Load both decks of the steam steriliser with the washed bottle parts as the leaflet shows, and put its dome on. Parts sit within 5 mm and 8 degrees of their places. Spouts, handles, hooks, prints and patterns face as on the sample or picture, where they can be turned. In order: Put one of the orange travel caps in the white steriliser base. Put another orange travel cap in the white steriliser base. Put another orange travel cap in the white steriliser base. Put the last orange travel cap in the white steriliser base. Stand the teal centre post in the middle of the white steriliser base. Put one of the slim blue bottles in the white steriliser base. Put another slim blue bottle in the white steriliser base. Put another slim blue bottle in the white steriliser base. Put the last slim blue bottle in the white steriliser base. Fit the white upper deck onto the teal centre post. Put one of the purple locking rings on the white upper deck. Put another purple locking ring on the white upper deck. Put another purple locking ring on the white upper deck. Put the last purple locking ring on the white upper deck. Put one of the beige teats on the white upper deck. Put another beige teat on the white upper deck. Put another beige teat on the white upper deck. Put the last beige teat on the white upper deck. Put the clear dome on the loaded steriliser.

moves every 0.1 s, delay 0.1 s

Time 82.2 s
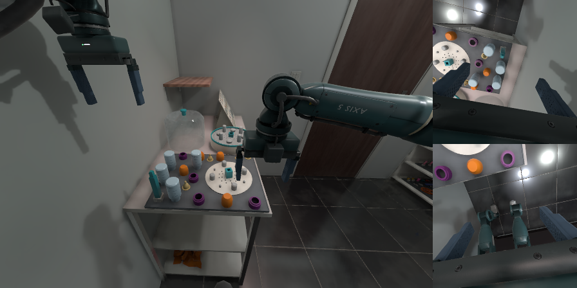C531 R530567319500600500600500495110e599524292 L439523337500600501400500504110e472481271 E502531

hold
R500498500 L500498500
R500492500e500492500 L500492500e500492500
R500484500e500483500 L500484500e500483500
R500477500e500478500 L500477500e500479500
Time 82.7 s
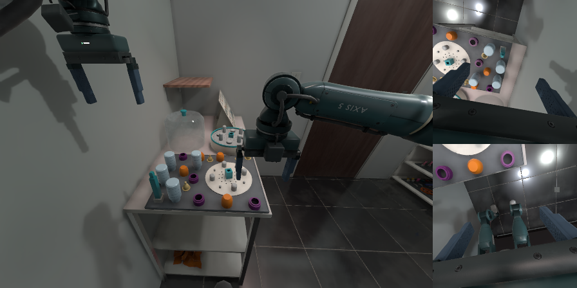C531 R530567319500600500600500495110e599525292 L439522337500600501400500504110e472482270 E502531

R500475500e499477500 L500474500e499479500
R500476500e499478500 L500476500e499479500
R500479500e500480500 L500480500e500479500
R500480500e500480500 L500481500e500479500
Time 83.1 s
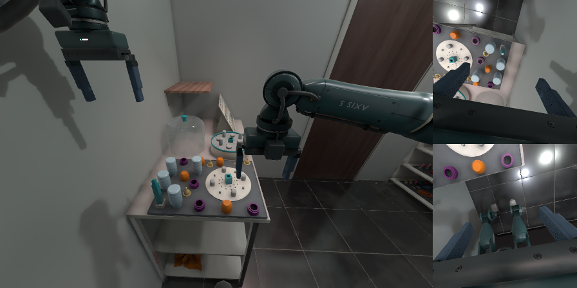C531 R530565319500600500600500495110e599525292 L439521337500600501400500504110e472482271 E502531

R500480500e500480500 L500480500e500480500
R500480500e500480500 L500480500e500480500
R500482500e500481500 L500482500e501480500
R500487500e501483500 L500487500e502481500
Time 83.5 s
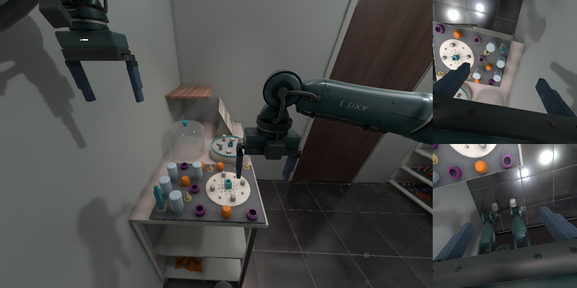C531 R530566319500600500600500495110e599525292 L439521337500600501400500504110e472482271 E502531

R500494500e501490500 L500493500e502488500
hold
hold
hold
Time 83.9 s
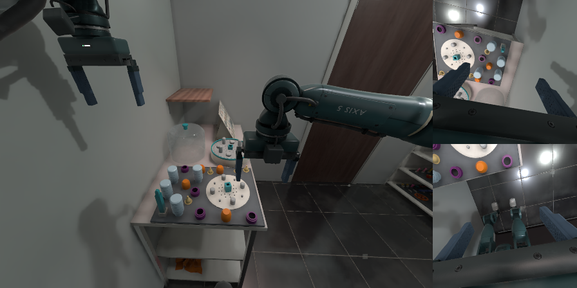C531 R530568319500600500600500495110e599525292 L439523337500600501400500504110e472481271 E502531

hold
hold
B500499501
B501496502
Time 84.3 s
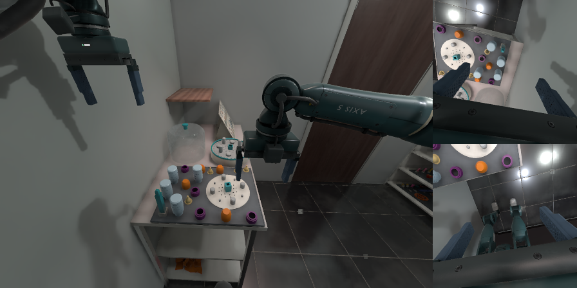C531 R530568319500600500600500495110e599525292 L439523337500600501400500504110e472481271 E502531

B501493503
B501490504
L501500500 B502487506
B503484508
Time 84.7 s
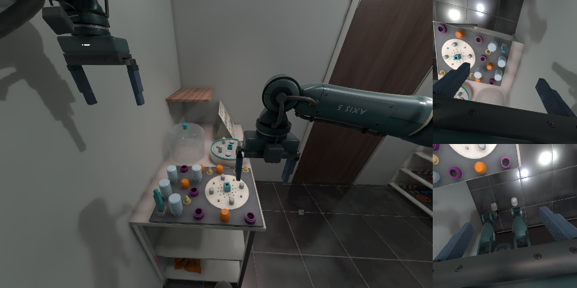C531 R530568319500600500600500495110e598525292 L439523337500600501400500504110e472481271 E502531

B503481509
B503478510
B504476511
B504474512
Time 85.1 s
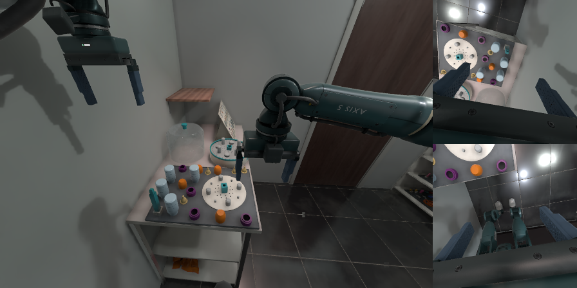C531 R530568319500600500600500495110e598525291 L439523337500600501400500504110e471481271 E502531

B504472512
B505470514
B505467515
B505466515
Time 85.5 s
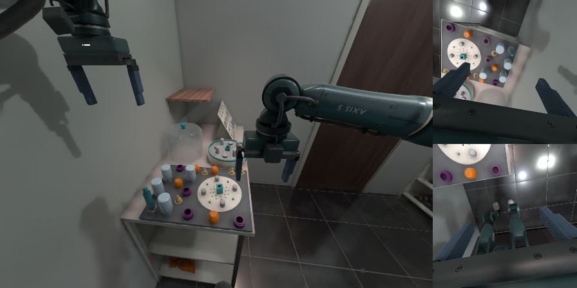C531 R530568319500600500600500495110e598525291 L439523337500600501400500504110e471481271 E502531

B506464516
B506463517
B506463518
B506463518
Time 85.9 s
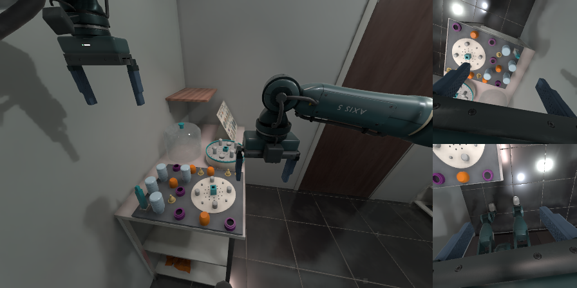C531 R530568319500600500600500495110e597525291 L439523337500600501400500504110e470481271 E502531

B506462518
B506461518
B507461517
B507461517
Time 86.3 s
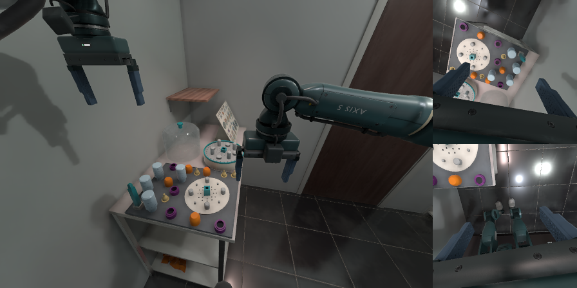C531 R530568319500600500600500495110e597525291 L439523337500600501400500504110e470481271 E502531

B506461518
B506462518
B506463517
B506464516
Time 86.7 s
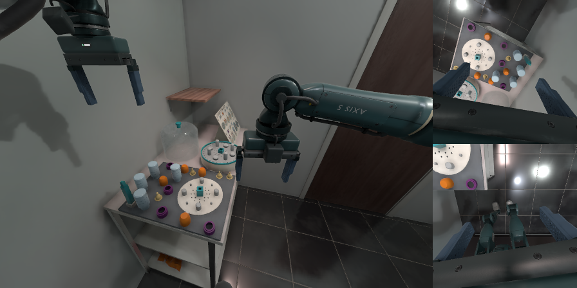C531 R530568319500600500600500495110e597525291 L439523337500600501400500504110e470481271 E502531

B506465516
B505467516
B505469515
B505471514
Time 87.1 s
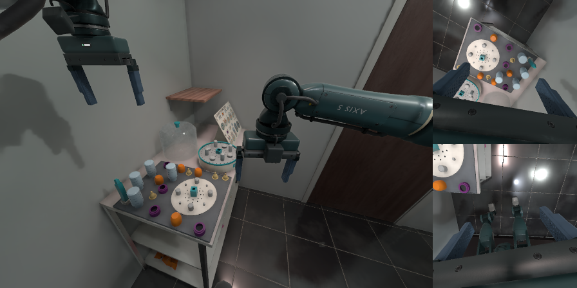C531 R530568319500600500600500495110e597525291 L439523337500600501400500504110e471481271 E502531

B504473512
B503475511
B503478510
B503480509
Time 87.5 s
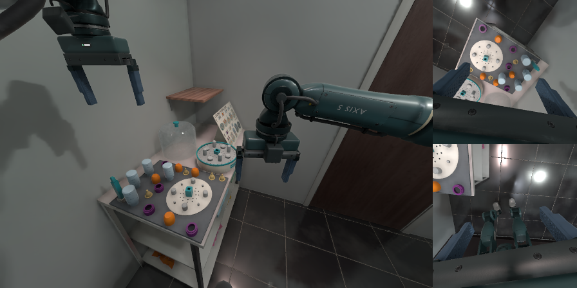C531 R530568319500600500600500495110e598525292 L439523337500600501400500504110e471481271 E502531

B503483508
B503486507
B502489505
B501491504
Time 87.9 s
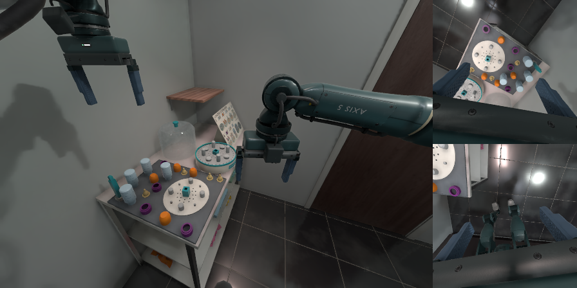C531 R530568319500600500600500495110e598525292 L439523337500600501400500504110e471481271 E502531

B500494503
hold
B501498501
B503495503
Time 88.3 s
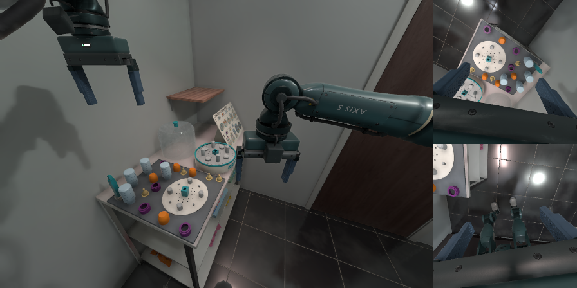C531 R530568319500600500600500495110e599525292 L439523337500600501400500504110e472481271 E502531

B506491506
B508487509
B510482512
B513478515
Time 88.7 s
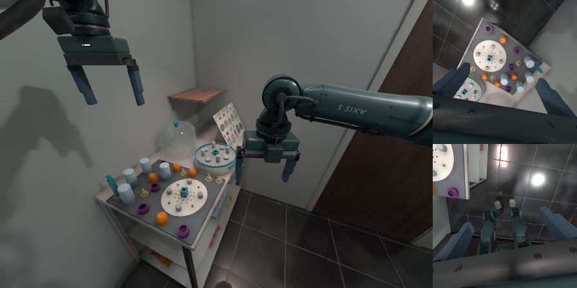C531 R530568319500600500600500495110e598525291 L439523337500600501400500504110e471481270 E502531

B515475518
B516473520
B518470522
B519468523
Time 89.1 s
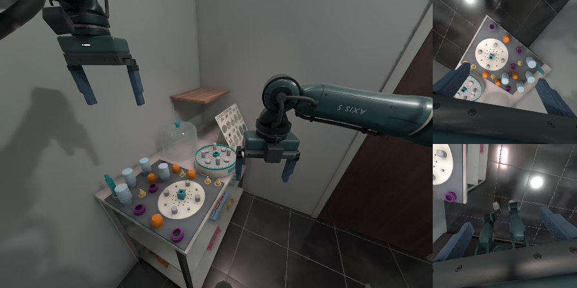C531 R530568319500600500600500495110e598525290 L439523337500600501400500504110e471481270 E502531

B521466524
B522464525
B522463526
B522462527
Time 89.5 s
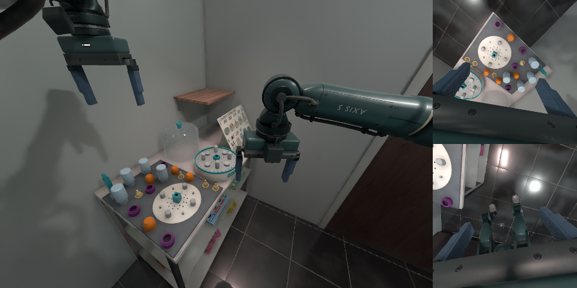C531 R530568319500600500600500495110e597525290 L439523337500600501400500504110e470481270 E502531

B522464526
B522464526
B521464525
B520465524
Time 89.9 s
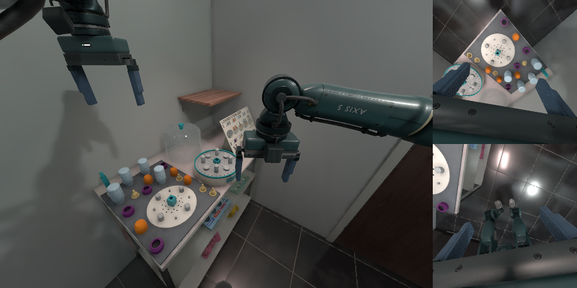C531 R530568319500600500600500495110e598525290 L439523337500600501400500504110e471481270 E502531

B520467523
B519470522
B516473520
B514475517
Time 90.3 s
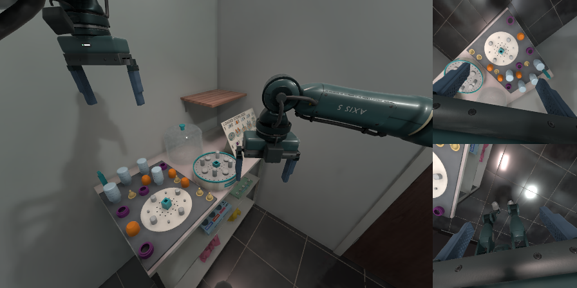C531 R530568319500600500600500495110e598525290 L439523337500600501400500504110e471481270 E502531

B513478515
B511483512
B508487510
B505490507
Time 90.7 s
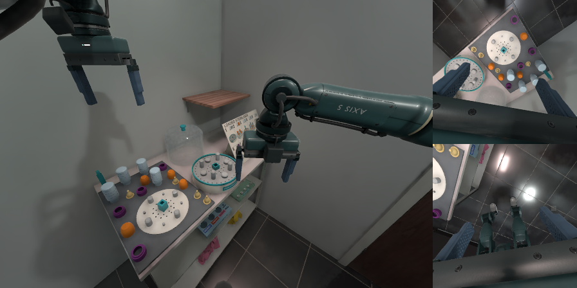C531 R530568319500600500600500495110e598525291 L439523337500600501400500504110e471481270 E502531

B503494504
B502497502
B504497502
B508494505
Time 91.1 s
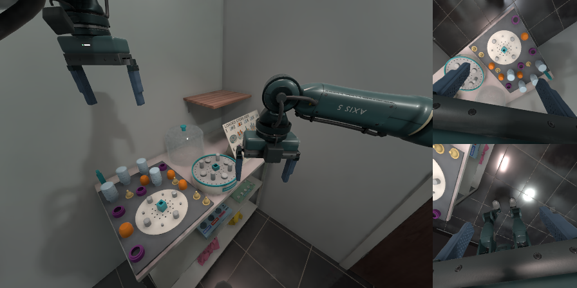C531 R530568319500600500600500495110e599525292 L439523337500600501400500504110e472481271 E502531

B513489508
B518484510
B524480513
B528477516
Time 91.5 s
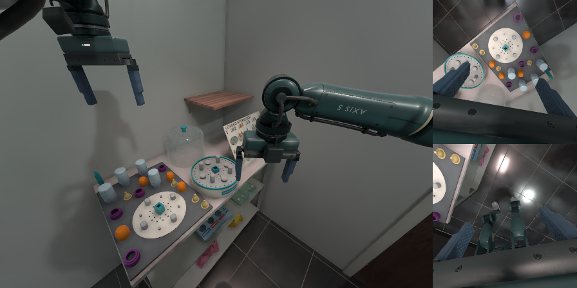C531 R530567319500600500600500495110e598525291 L439523337500600501400500504110e471481270 E502531

B532474519
B536471520
B539469522
B541467523
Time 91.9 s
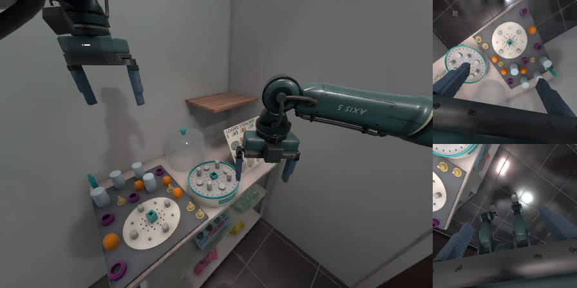C531 R530567319500600500600500495110e598525289 L439523337500600501400500504110e471481269 E502531

B543466524
B544464525
B545463526
B546464526
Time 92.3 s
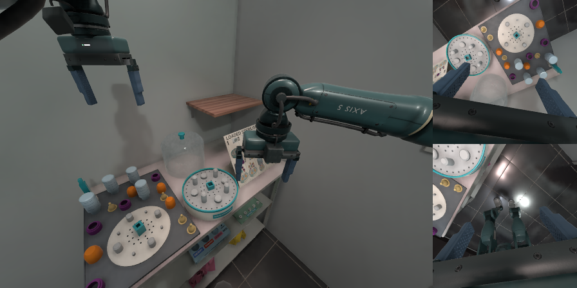C531 R530567319500600500600500495110e597525289 L439523337500600501400500504110e471481269 E502531

B545465526
B544465525
B542466524
B541467523
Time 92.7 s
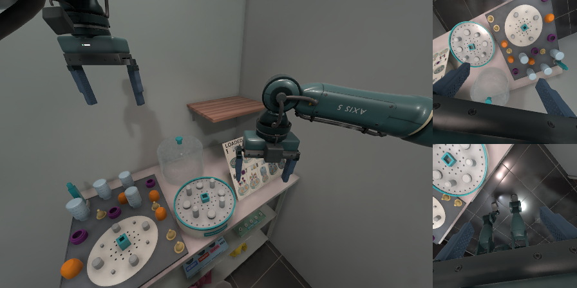C531 R530568319500600500600500495110e598525289 L439523337500600501400500504110e471481269 E502531

B538469522
B535472520
B531475517
B527478515
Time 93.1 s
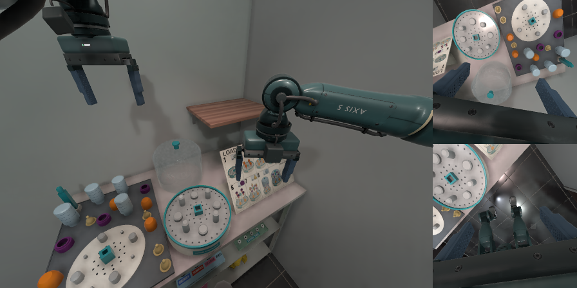C531 R530568319500600500600500495110e598525290 L439523337500600501400500504110e471481269 E502531

B522482513
B517486510
B513489507
B508493505
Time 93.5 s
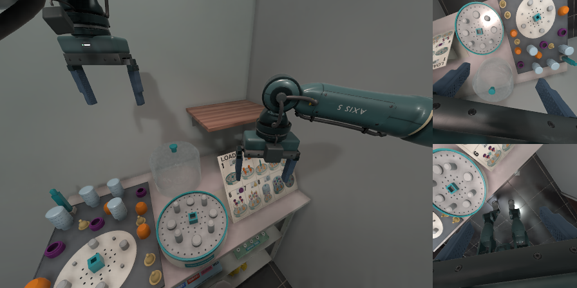C531 R530568319500600500600500495110e598525291 L439523337500600501400500504110e472481270 E502531

hold
hold
hold
E510505
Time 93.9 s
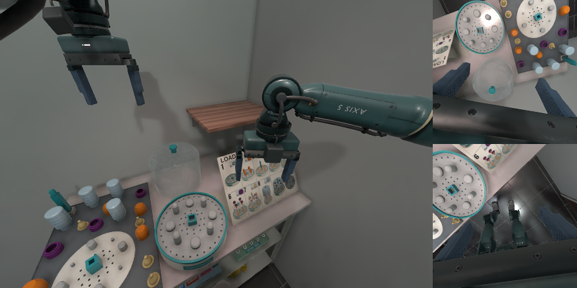C531 R530567319500600500600500495110e599525292 L439523337500600501400500504110e472481271 E502531

E535518
E568535
E595549
E606555
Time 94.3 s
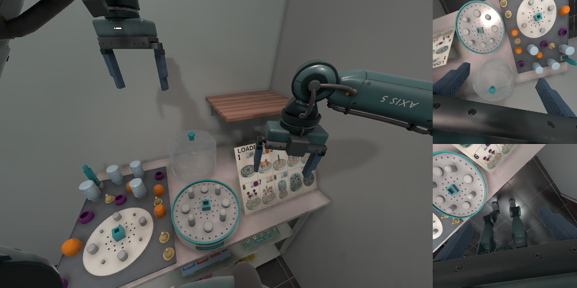C536 R546565313500600500597500477110e609523274 L459521347500600501402500522110e480479275 E512536

E597550
E569536
hold
hold
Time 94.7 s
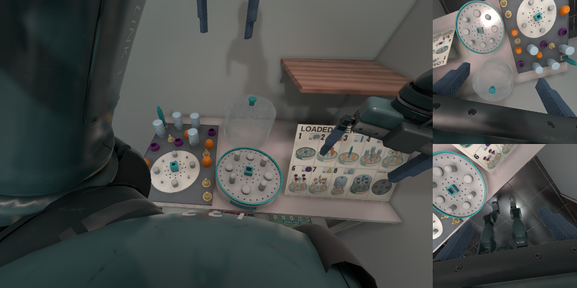C548 R575561292500600500582500442110e618518232 L507516355501600501418500557110e500475282 E535548

hold
hold
hold
hold
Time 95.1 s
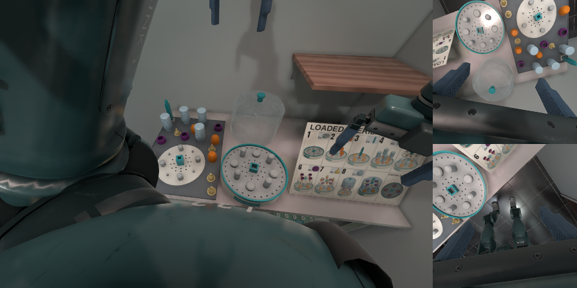C549 R577561290500600500580500440110e619518229 L511516355501600501419500559110e501475282 E536549

hold
hold
L497502501
L493504503499499501500
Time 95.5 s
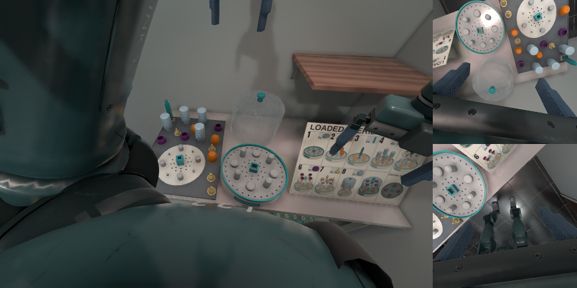C549 R577561290500600500580500440110e619518229 L511516355501600501420500559110e501475282 E536549

L489506506499498503500
L485509507498497504500
L481512508498497504500
L476514509497496505500e504506513
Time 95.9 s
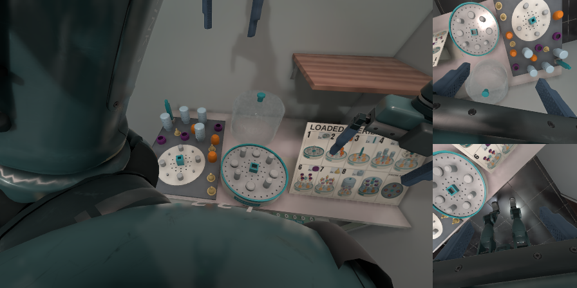C549 R577561290500600500580500440110e618518229 L506519358496600498418498557110e501475284 E536549

L471516510497495507500e505509515
L467518510496495508500e504510517
L463519508495495510500e504511518
L459519506495495512500e505512519
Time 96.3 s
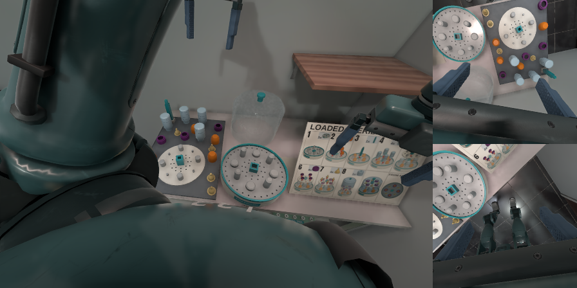C549 R577561290500600500580500440110e618518229 L493527362486599492414492551110e503478291 E536549

L457518504494495514500e507515519
L457516502493495517500
L457513500492495521500
L458509497492496524500
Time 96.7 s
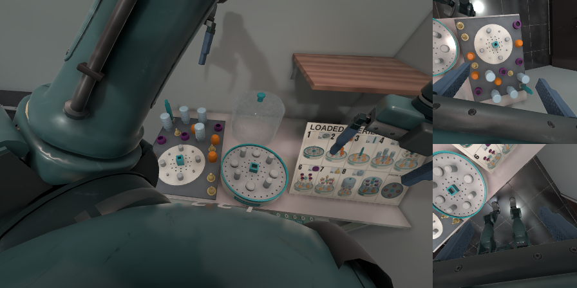C549 R577561290500600500580500440110e619518229 L474534363465592481414477546110e506485299 E536549

L462504496491497527500
L466498496490498530500
L469492497489498532500
L473486498489499533500
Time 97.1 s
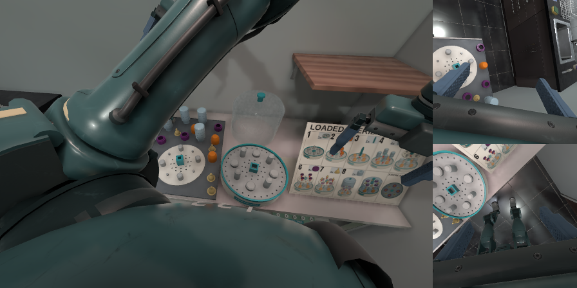C549 R577561290500600500580500440110e619518229 L457535362433566467428450547110e511496306 E536549

L478482500488500535500
L486478502488501537500
L495474505487501538500e510541508
L504473508487502539500e508541506
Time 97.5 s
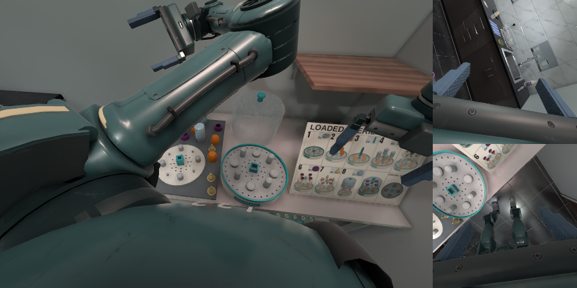C549 R577561290500600500580500440110e619518229 L449527362410515459461428558110e517513311 E536549

L514474512487503540500e507545504
L527476516487505542500e506548502
L538481518486506542500
L549488520485506543500
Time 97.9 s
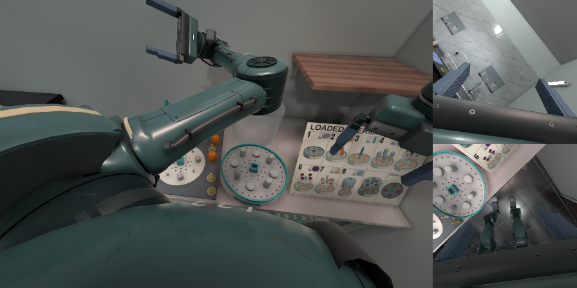C549 R577561290500600500580500440110e619518229 L457516368418453467509432573110e520532313 E536549

L557496521485505544500
L556498519482496545500
L541490514482477544500e483546505
L520479506488460537500e477537513
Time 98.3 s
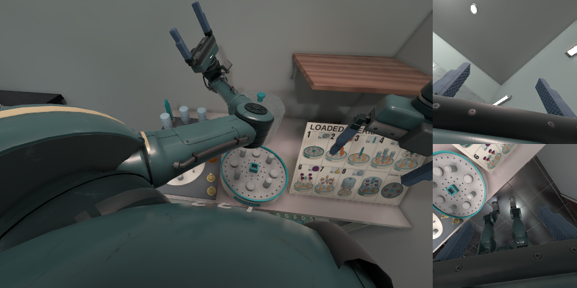C549 R577561290500600500580500440110e618518229 L481513376467407485540472587110e519554311 E536549

L506473500497451530500e475527516
L504470496505448526500e473522517
L509470493511447525500e470520518
L515468488519449526500e467516520
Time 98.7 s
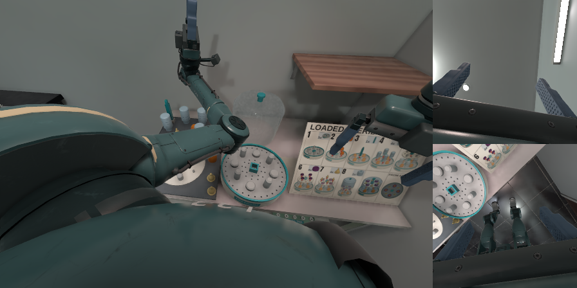C549 R577561290500600500580500440110e619518229 L485501376523404484478479595110e508567318 E536549

L521466482525458526500e464510523
L527465476528469526500e462503525
L531470472527480526500e461495526
L533478472525486527500e461490525
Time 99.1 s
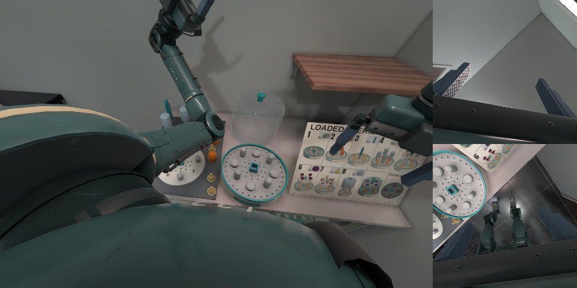C549 R577561290500600500580500440110e619518229 L495486368567429478449434555110e493571327 E536549

L533490475524488527500e462488522
L534500478523488527500e461487519
L533510483521489526500e461487516
L530520488520490527500e461487513
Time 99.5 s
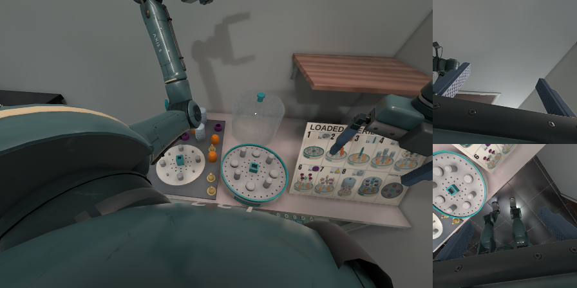C549 R577561290500600500580500440110e619518229 L510483357593472476475405518110e476567337 E536549

L526529495519491527500e461486511
L521535500517491527500e461486508
L515540504515491526500e461487505
L509544508514492526500e463485503
